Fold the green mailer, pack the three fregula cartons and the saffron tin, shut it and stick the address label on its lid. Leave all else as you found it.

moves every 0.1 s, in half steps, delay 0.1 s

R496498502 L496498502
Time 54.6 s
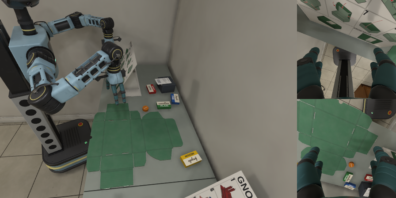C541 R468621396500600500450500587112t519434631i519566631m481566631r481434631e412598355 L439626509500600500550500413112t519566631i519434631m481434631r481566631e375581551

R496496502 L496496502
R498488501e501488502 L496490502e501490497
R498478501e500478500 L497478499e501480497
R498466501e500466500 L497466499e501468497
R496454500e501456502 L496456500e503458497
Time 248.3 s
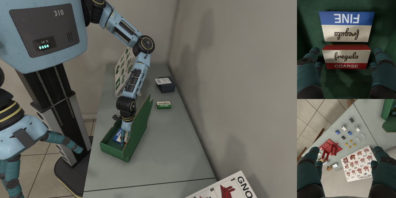C541 R451588287532593480554500584112t519434631i519566631m481566631r481434631e360534277 L490667368512599495537500593112t519566631i519434631m481435631r481565631e500573435

L480438510
L475436514
L469434516t500494500i500506500m500506500r500494500
L459420516501502502500t500488500i500512500m500512500r500488500
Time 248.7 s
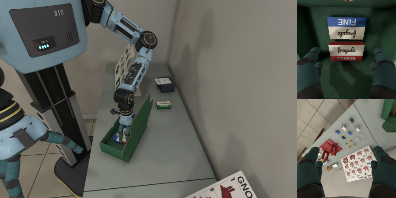C541 R451588287532593480554500584112t519434631i519566631m481566631r481434631e360534277 L487657369512599495537500593112t519566631i519434631m481435631r481565631e503568438

L458412524501504502500m500512500r500488500
L489432558500508500500t500490500i500510500m500511500r500488500
L529464598502512499500t500489500i500510500m500511500r500489500
L558494627503514500500t500489500i500511500m500511500r500488500e502452626
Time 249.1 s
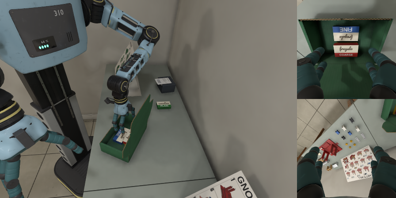C541 R451588287532593480554499584112t519434631i519566631m481566631r481434631e360534277 L483644375512599494540501592090t519553632i519447632m481448631r481552631e505563448

L569510636501516502500t500490500i500510500m500511500r500489500
L568528637501516502500t500490500i500510500m500511500r500489500
L564542635500518500500t500491500i500510500m500509500r500496500
L560552633502518499500t500496500i500504500m500504500r500495500
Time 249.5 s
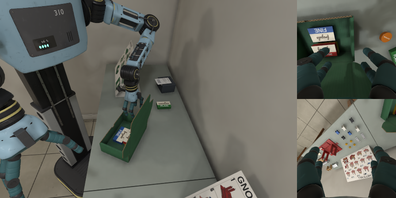C541 R451588287532593480554500584112t519434631i519566631m481566631r481434631e360534277 L495646398510599493549501587066t519540632i519458632m481460631r481540631e501555471

L558558631502518499500t500497500i500504500m500504500r500496500
L556562631502518499500r500498500
L552564623502518499500t500494499i500509499m500509499r500492499
L536570588502514499500t500498499i500503499m500503499r500497499
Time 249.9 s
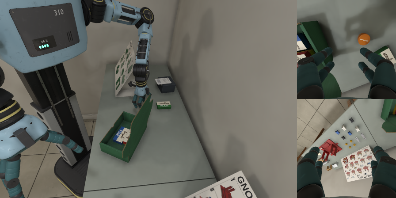C541 R451588287532593480554500584112t519434631i519566631m481566631r481434631e360534277 L505657421510599493558500581057t519536632i519463632m481464631r481536631e494552484

L519570546t500500499m500499500r500499500
L505550514t500502500i500498500m500497500e512518479
L498526501500500500500e510510483
hold
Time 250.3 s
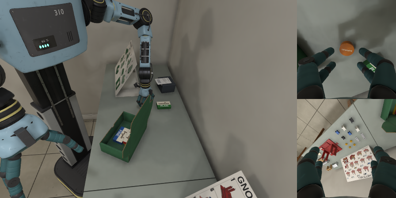C541 R451588287532593480554500584112t519434631i519566631m481566631r481434631e360534277 L509667429509599492562500578053t519535631i519466631m481466631r481534631e495555482

hold
hold
hold
hold
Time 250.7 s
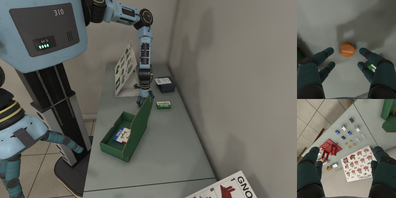C541 R451588287532593480554500584112t519434631i519566631m481566631r481434631e360534277 L509668429509599492562500578054t519535631i519465631m481465631r481535631e495555482

hold
L499498498
hold
hold
hold
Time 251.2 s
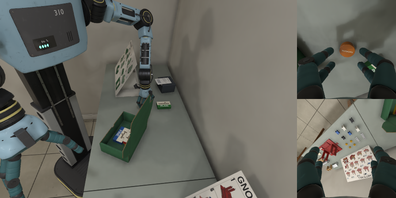C541 R451588287532593480554500584112t519434631i519566631m481566631r481434631e360534277 L509668429509599492562500579054t519535631i519465631m481465631r481535631e495555482

L497510502
L498520504
L498528504
L498530504
L498530504
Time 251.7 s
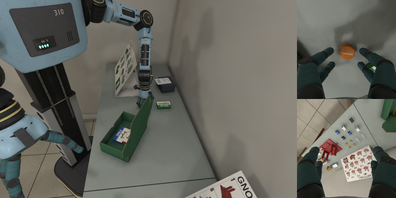C541 R451588287532593480554500584112t519434631i519566631m481566631r481434631e360534277 L509671429509599492562500578054t519535631i519465631m481465631r481535631e496557480

L498528504
L500518503
hold
L498502501
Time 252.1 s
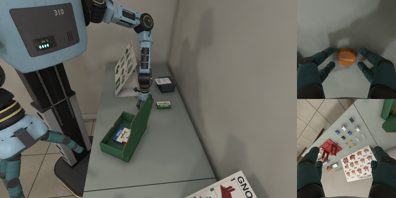C541 R451588287532593480554500584112t519434631i519566631m481566631r481434631e360534277 L509676430509599493562500579054t519535631i519465631m481465631r481535631e496559478

Lt500494500i500506500m500506500r500494500
Lt500488500i500512500m500512500r500488500
Lt500488500m500512500r500488500
Lt500488500i500512500m500512500r500488500
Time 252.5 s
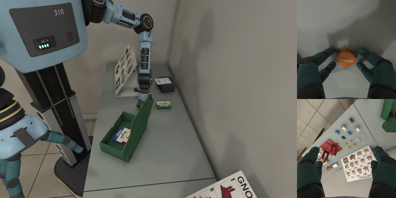C541 R451588287532593480554500584112t519434631i519566631m481566631r481434631e360534277 L509676430509599492562500579041t519528631i519471631m481472631r481528631e496559478

Lt500488500i500512500m500512500r500488500
Lt500498499i500504499m500504499r500496499
Lt500496498i500509497m500509497r500491497
Lt500492496i500514494m500515494r500486494
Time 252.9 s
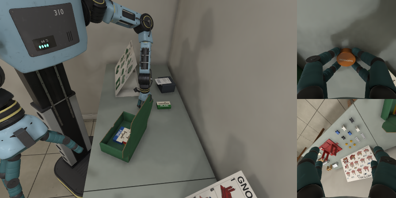C541 R451588287532593480554500584112t519434631i519566631m481566631r481434631e360534277 L509676430509599493562500579024t519520631i519479631m481479631r481520632e496559478

Lt500490497i500514495m500516494r500485494
Lm500514495
hold
Lt500494498i500510497m500511496r500489496
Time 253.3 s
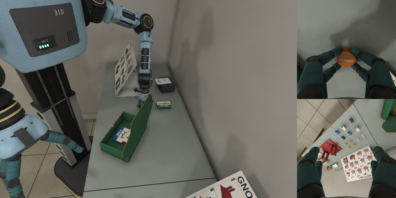C541 R451588287532593480554500584112t519434631i519566631m481566631r481434631e360534277 L509676430509599492562500579021t519518630i519481630m481481630r481518630e496559478

Lt500496499i500508498m500509497r500491497
hold
L498496501
L498484501
L498464501
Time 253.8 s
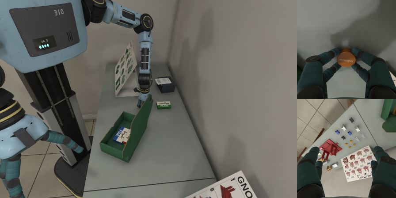C541 R451588287532593480554500584112t519434631i519566631m481566631r481434631e360534277 L509676430509599492562500579022t519518630i519481631m481481630r481518630e496559479

L498434501
L495412496500498500500
L474404472500494500500t499494498i500511496m500511496r500489496
L451410444500492500500t499493497i500513495m500513495r500487495
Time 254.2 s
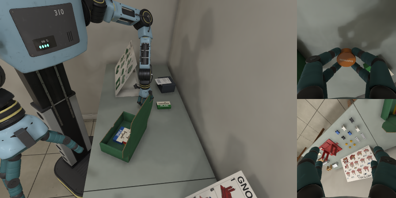C541 R451588287532593480554500584112t519434631i519566631m481566631r481434631e360534277 L508664429510599492561500579022t519518630i519481631m481481630r481518630e493552485

L434418425500488500500t499492497m500514495r500486495
L428422417500488500500e521500472
L428432407500488500500
L431444402500488500500
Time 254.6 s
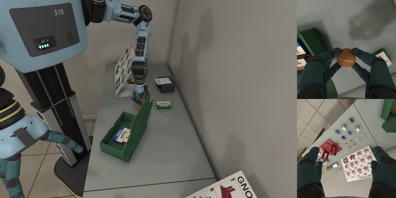C541 R451588287532593480554500584112t519434631i519566631m481566631r481434631e360534277 L497650417510599493556500583021t519518630i519481630m481481630r481518630e496552482

L436468391
L442492383500494500500
L446508378500494500500
L446516375498490501500e521550362
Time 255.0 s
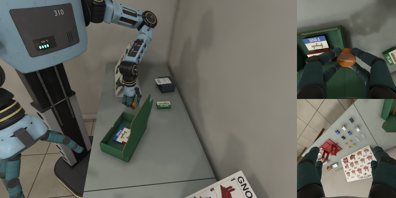C541 R451587287532593480554500584112t519434631i519566631m481566631r481434631e360534277 L487645397511599494552499586021t519518630i519481630m481481630r481518630e503559463

L446518375498480501500
L448520384497472500500
L461514422497476500500
L478506461
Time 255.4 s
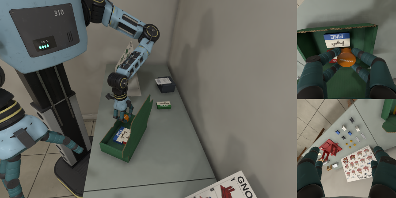C541 R451588287532593480554500584112t519434631i519566631m481566631r481434631e360534277 L478649376511599496541499591021t519518630i519481630m481481630r481518630e503568441

hold
Lt500494498i500510497m500511496r500489496
Lt500496499i500507498m500509497r500492497
hold
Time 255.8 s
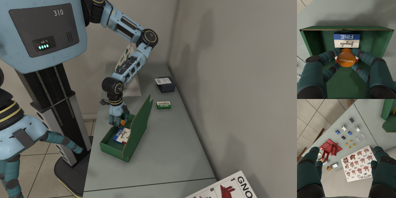C541 R451588287532593480554500584112t519434631i519566631m481566631r481434631e360534277 L477649373511599495537500593021t519518630i519481630m481481630r481518630e503569440

hold
L500500503
hold
hold
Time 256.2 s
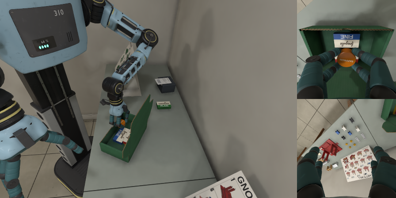C541 R451588287532593480554500584112t519434631i519566631m481566631r481434631e360534277 L477649373511599495537500593021t519519630i519481630m481481630r481519630e503569440

L496532505
L495566506
L494590505
L497592502500500500500t499494498i501509497m501510497r501489497
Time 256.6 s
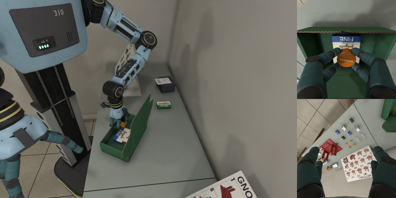C541 R451588287532593480554500584112t519434631i519566631m481566631r481434631e360534277 L476658374511599496537500593021t519519630i519481630m481481630r481519630e500573439

L498576501t499493498i501511496m501512496r501488496
L500556503t500494498i500509497m500510497r500490497
L500532503t500498499i500503499m500503499r500497499
L498514504t500501500i500499500m500499500r500501500
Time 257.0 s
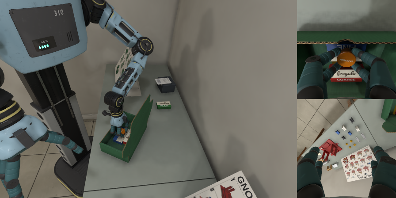C541 R451588287532593480554500584112t519434631i519566631m481566631r481434631e360534277 L476670373511599496537500593021t519518630i519481630m481481630r481519630e497578437

Lt500504500i500497500m500497500r500504500
Lt500505500i500495500m500495500r500505500
Lt500513500i500487500m500488500r500513500
Lt500512500i500486500m500488500r500512500
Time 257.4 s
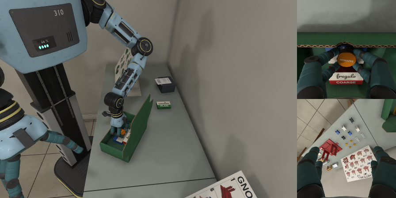C541 R451588287532593480554500584112t519434631i519566631m481566631r481434631e360534277 L476670374511599496537500593032t519525630i519476630m481476630r481524631e497578437

Lt500508501i500489501m500492501r500508501
Li500495501
Li500500501
hold
Lt499499500i500502500
hold
